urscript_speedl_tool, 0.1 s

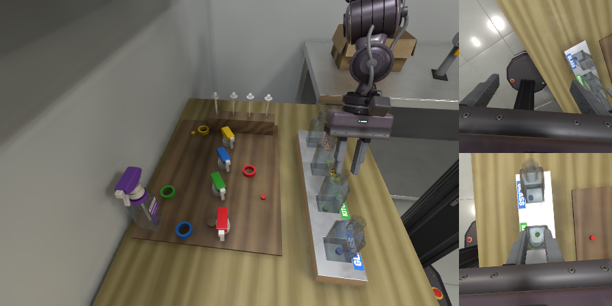R 246 375 328, -5 91 -42, -99 0 12, 25. L 363 176 52, 0 100 0, -74 0 67, 110. Base. Camera 562, -1 70 71, 100 2 0

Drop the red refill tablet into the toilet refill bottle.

speedl(in_tool([0.018, 0.035, -0.059, 0.03, 0.00, 0.01]), a=5) # right
rq_move(186) # right
speedl(in_tool([0.000, 0.000, 0.000, 0.00, 0.00, 0.00]), a=5) # left
rq_move(0) # left
set_base([0.000, 0.000, 0.00])
